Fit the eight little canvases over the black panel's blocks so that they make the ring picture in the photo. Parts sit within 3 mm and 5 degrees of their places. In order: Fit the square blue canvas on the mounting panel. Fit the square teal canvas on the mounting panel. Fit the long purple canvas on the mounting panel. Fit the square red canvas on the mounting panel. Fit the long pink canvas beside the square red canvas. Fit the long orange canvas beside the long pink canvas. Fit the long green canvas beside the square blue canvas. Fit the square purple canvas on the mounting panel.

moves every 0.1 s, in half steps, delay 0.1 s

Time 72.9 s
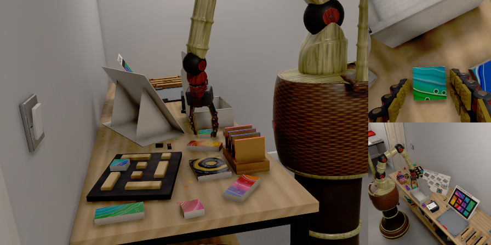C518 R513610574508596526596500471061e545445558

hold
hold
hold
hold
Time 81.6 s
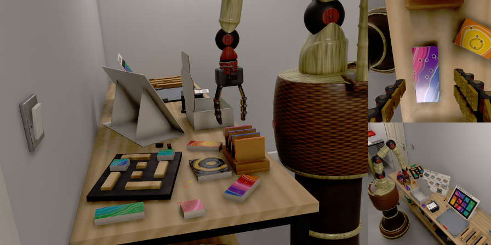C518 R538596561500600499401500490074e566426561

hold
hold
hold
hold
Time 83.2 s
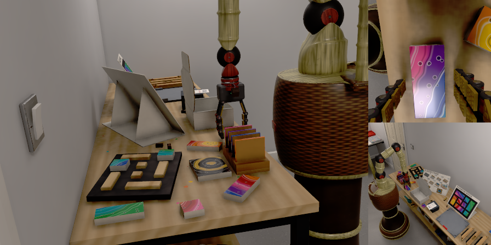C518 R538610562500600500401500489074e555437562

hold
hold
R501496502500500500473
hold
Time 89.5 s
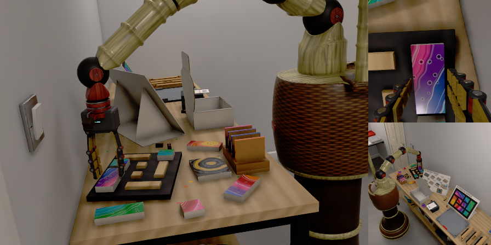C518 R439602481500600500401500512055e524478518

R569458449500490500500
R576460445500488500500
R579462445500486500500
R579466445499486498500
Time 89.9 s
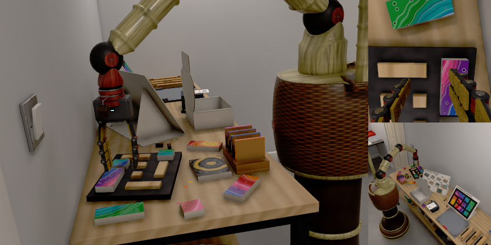C518 R451593472499600500400499506060e532465513

R579470445499488498500
R582478446501488497500
R583486445501486497500
R585496444499486498500
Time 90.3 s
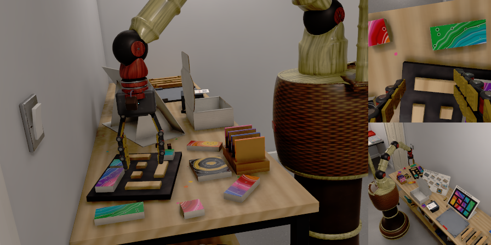C518 R470586458499600500400499495074e542456507

R584512446500488500500
R579526450500488500500
R568536457499488498500
R552540467499490498500
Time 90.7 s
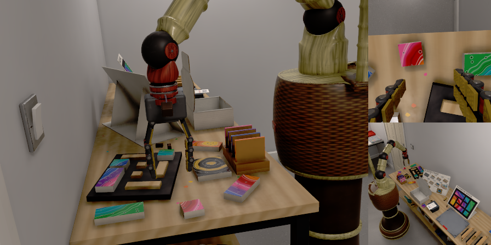C518 R486588447499600500401499486074e551454500

R533538481499494498500
R518532491
R509518499
hold
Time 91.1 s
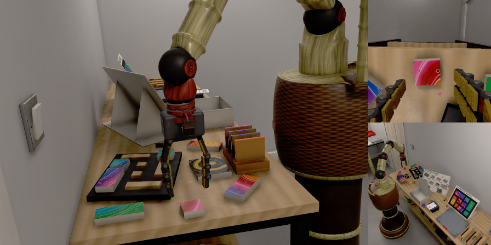C518 R495598440500600500402500480074e552458495

hold
hold
hold
R503496501
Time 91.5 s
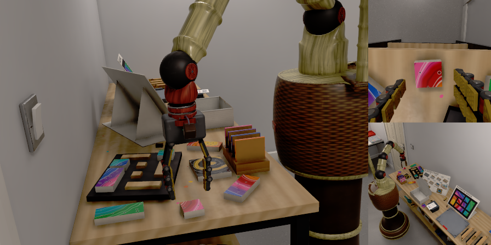C518 R496599440500600500402500480074e552459495

R503494501
hold
hold
hold
R506520501
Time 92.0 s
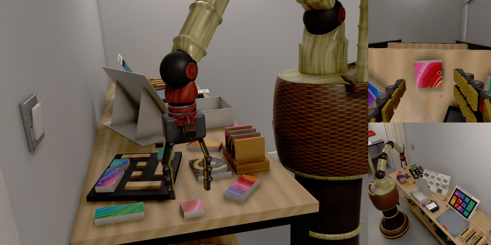C518 R496599440500600500402500480074e552459495

R508540502500498500500
R507546503
R501532502498500501486
R501520502
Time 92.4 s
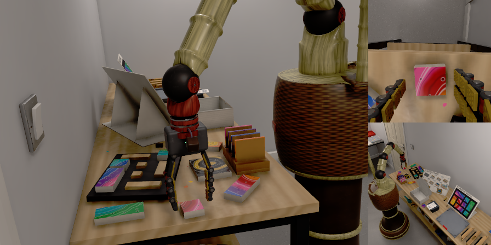C518 R496607440500600500402500479074e551463493

R502510503
hold
hold
R503496501500500500477
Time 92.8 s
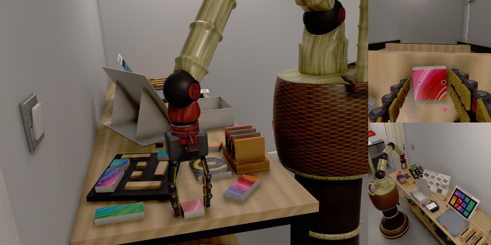C518 R496610440500600500402500480060e550465493

hold
hold
hold
hold
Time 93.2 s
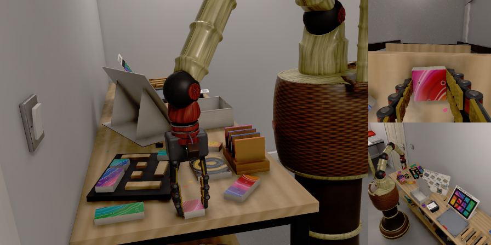C518 R496610440500600500402500480049e550466492

hold
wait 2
R501476502
R502456503500496500500
R496440509500482500500
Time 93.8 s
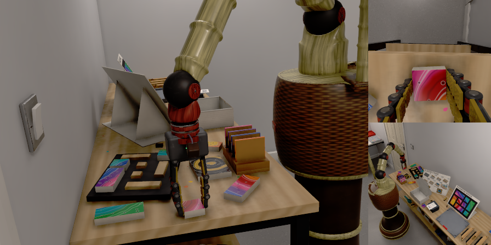C518 R496609440500600500402500480049e550465493

R494440516500468500500
R487444520500452500500
R484450524502442499500
R480456529502438499500
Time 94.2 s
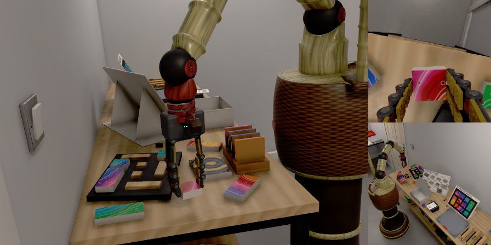C518 R495597442499600499409499458049e552456497

R477458531500438500500
R476464534500438500500
R473466536500438500500
R473470539502438499500
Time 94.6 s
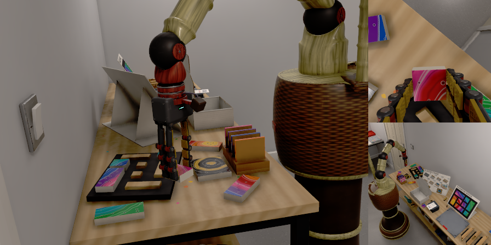C518 R489588449500600499439499421049e552451502

R471476540502438499500
R468480539500438500500
R467482542500438500500
R469486544500438500500
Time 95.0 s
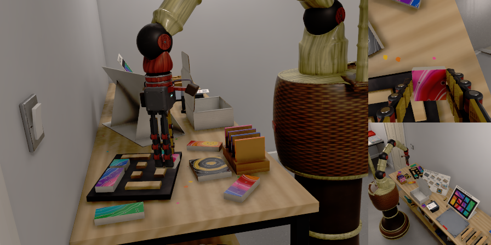C518 R483584457500600500481500402049e549449508

R469492544500438500500
R467500542500438500500
R467504542501438502500
R469508541501438502500
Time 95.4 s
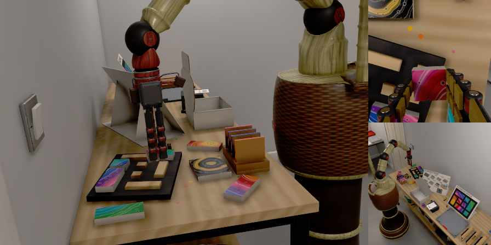C518 R476582465501600499522499403049e545450513

R469512541500438500500
R471516540500438500500
R471518540500438500500
R473520539500438500500
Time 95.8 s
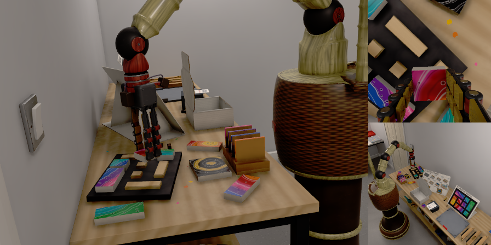C518 R468586474501600500569499427049e541453516

R473522539498438501500
R474524538499438503500
R478528536501440502500
R480528529500456500500
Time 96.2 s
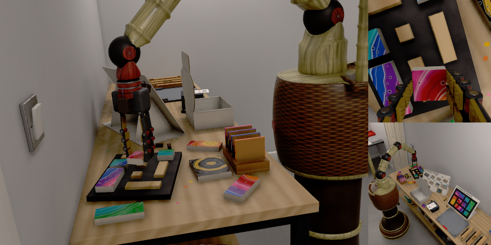C518 R461592483501600500594499466049e536457520

R483524522500476500500
R492514514
R500502504499498503500
hold
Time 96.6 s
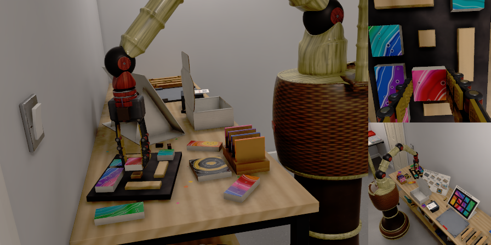C518 R457598487501600500599499488049e532462521

hold
R502504503
R500514504
R502518503
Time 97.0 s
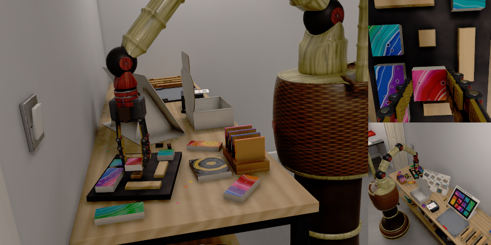C518 R457598487500600500599500488049e532462521

R502516503
R504514502
R504512502
R501512502
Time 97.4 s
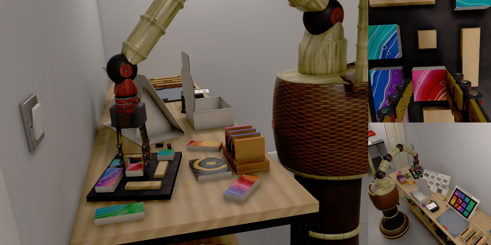C518 R457603488500600500599500488049e531465521

R501512502
R504508502
R504500502
hold
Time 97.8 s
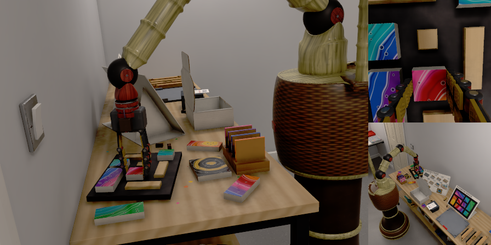C518 R457605487500600500599500488049e530466520

hold
R504498502500498500506
R504496502500498500510
R504496502502500499506
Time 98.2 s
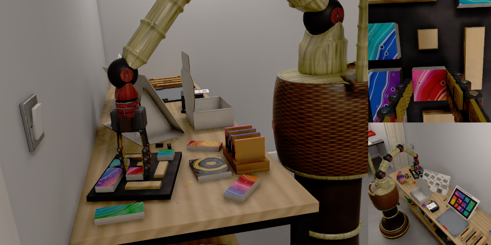C518 R457605487500600500599500489049e530466521

hold
R503496501500500500500
R501492502
R502472503
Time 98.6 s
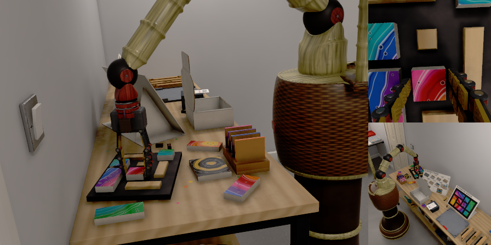C518 R457606487500600500599500489056e530467520

R507452500500502500519
R536444489500506500500
R570450477500510500500
R591456468500514500500
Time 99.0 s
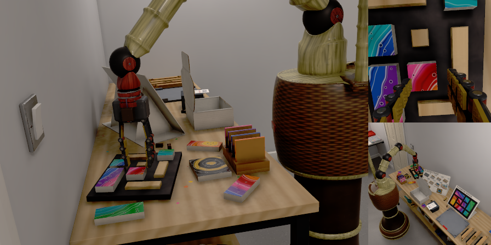C518 R462597486500600500599500486058e534460521

R597458467500518500500
R599462466500520500500
R600466467499520498500
R602470466499520498500
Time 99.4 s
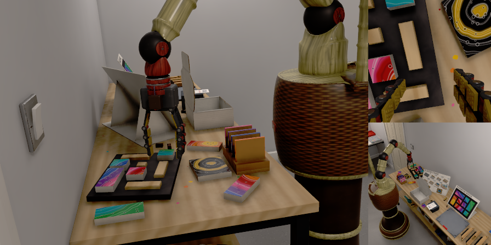C518 R483589478499600500596501472074e547447518

R602474466501520497500
R604486467501520497500
R607498467499520498500
R606512469499520498500
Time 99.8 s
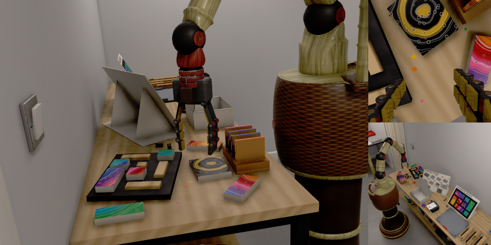C518 R503585471499600500592501460074e560438514

R599526470499520498500
R587538473499518498500
R573544477501514497500
R547540484499510498500
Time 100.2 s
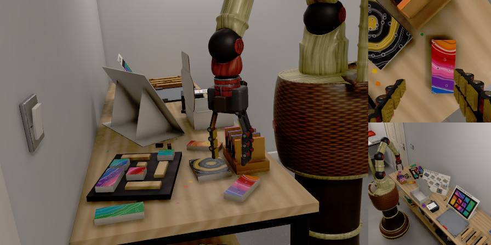C518 R524591464499600500585501447074e568437509

R526536493499506498500
R512520500
R504504502
hold
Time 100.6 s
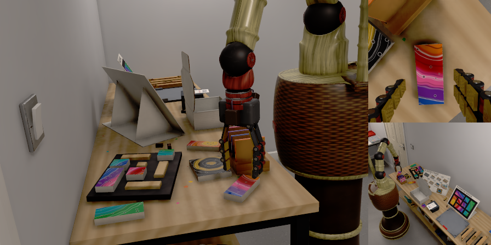C518 R530599461500600501582500442074e569441504

hold
R503518501
R504542500
R504546502
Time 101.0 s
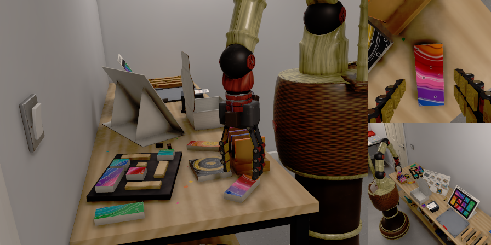C518 R531602461500600500582500442074e568442503

R501534502498498501486
R502520503
R504508502
R503502501
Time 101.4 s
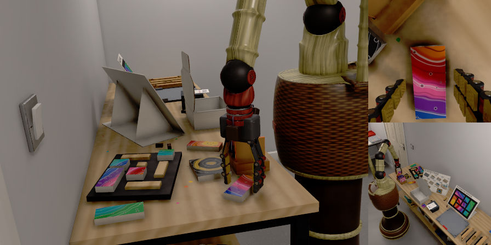C518 R531609461500600500582500443074e565448500

hold
hold
R501496502500500500480
hold
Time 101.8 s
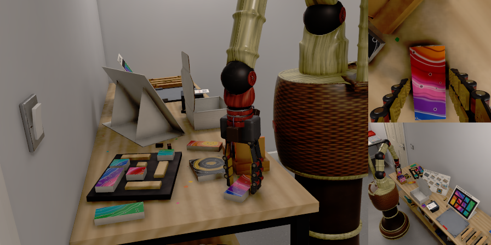C518 R531610461500600500582500443059e565449500

hold
hold
hold
hold
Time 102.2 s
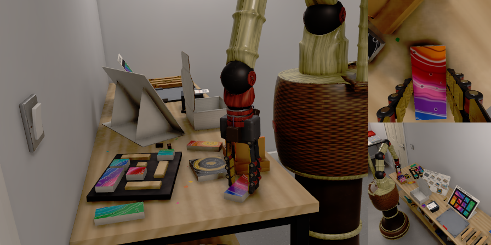C518 R531610461500600500582500443049e565449500

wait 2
R501476502
R499456503500504500500
R494442509500518500500
R485440517500534500500
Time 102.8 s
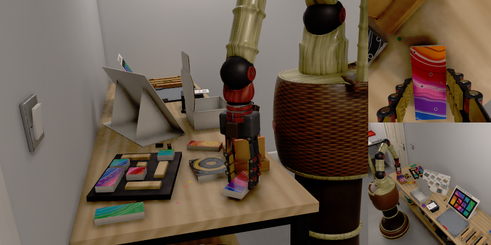C518 R530606461500600500582500442049e566446502

R472444520500550500500
R466452524502560499500
R462460526502564499500
R459464528501564502500
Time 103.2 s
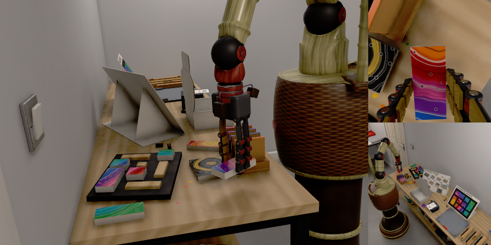C518 R525594465501600499557499418049e567439508

R457466530501562502500
R455468531500562500500
R455472531500564500500
R454476532501564502500
